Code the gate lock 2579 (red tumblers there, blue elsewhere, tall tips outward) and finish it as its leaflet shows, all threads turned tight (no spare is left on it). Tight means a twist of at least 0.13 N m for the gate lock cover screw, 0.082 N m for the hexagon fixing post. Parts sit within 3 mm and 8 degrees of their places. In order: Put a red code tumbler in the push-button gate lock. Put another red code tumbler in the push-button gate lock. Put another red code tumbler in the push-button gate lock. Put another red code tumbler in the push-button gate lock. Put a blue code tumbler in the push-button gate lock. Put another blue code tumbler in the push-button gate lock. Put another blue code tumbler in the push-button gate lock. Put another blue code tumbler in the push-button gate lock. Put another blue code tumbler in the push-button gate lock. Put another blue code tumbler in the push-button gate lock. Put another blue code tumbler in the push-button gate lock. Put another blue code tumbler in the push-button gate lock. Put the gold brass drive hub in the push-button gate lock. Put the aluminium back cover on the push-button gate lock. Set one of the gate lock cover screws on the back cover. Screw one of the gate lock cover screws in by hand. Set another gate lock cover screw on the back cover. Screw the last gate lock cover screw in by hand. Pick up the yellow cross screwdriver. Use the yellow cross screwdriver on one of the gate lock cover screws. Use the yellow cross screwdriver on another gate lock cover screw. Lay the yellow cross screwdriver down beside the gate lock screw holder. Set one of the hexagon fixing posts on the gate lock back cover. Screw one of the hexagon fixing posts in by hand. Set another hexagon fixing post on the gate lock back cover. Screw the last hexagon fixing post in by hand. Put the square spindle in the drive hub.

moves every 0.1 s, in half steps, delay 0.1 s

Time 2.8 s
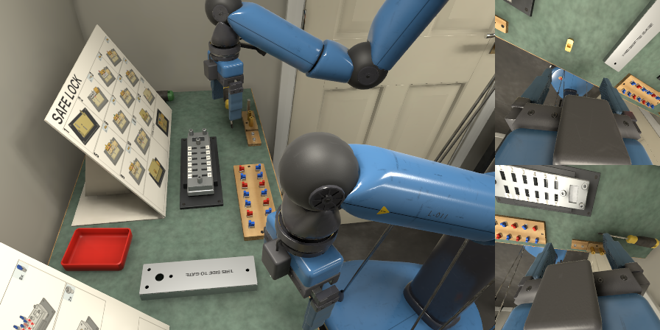C542 R488615430500600500455500589094e564581421 L518615310500600500454500589094e596573316

hold
R500494500 L500494500
R500480500e500482500 L500480500e500482500
R500462500e500464500 L500464500e500464500
R500454500e500456500 L500454500e500456500
R503456500e500458500 L503456500e500458500
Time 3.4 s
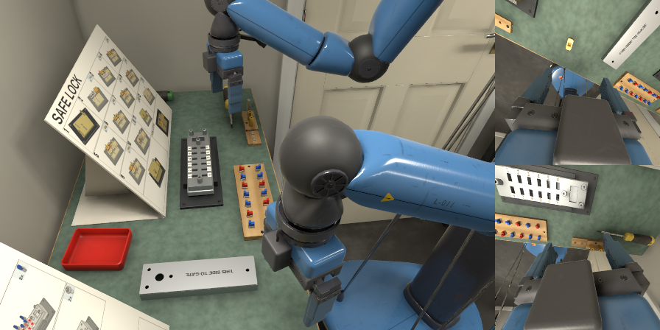C542 R488608430500600500455500589094e564575421 L518608310500600500454500589094e596566316

R503464500e503460500 L503464500e503460500
R500480500e503474500 L500480500e503474500
hold
L500500500
R500500500
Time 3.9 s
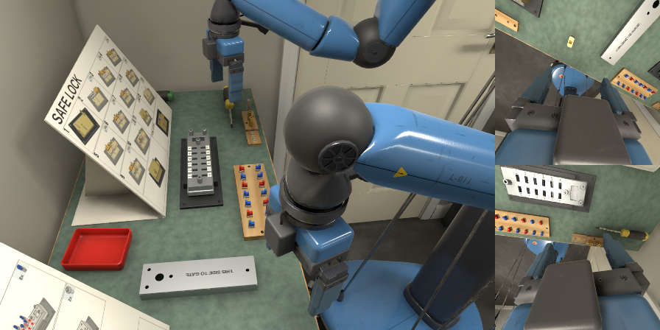C542 R488603430500600500455500589094e564569421 L518603310500600500454500589094e596561316

hold
L501498501500500500460
R517504494 L514504506500500500460
R538514484 L535512516500500500460
R562524475 L559518525
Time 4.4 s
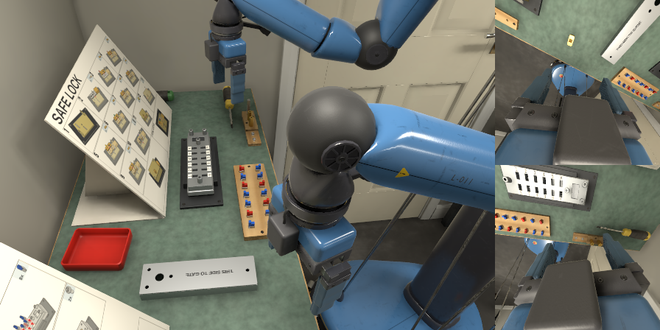C542 R492605428500600500455500589094e568571420 L521604311500600500454500589092e600563317

R581530468 L575524533500500500460
R591532463 L583528535500500500460
R591534463 L586528535500500500460
R588536463 L586528538500500500466
R585536463 L583530538
